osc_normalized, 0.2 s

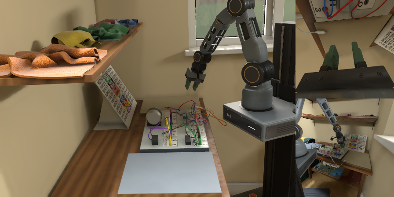R 220 -358 171, 20 -36 -91, 95 -16 27, 34. Base. Camera 1025 1191 676, -32 -90 -31, -93 35 -6

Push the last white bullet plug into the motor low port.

[-0.028, -0.020, 0.001, 0.106, -0.102, -0.180, 0.28, 0.000, 0.000, 0.000]
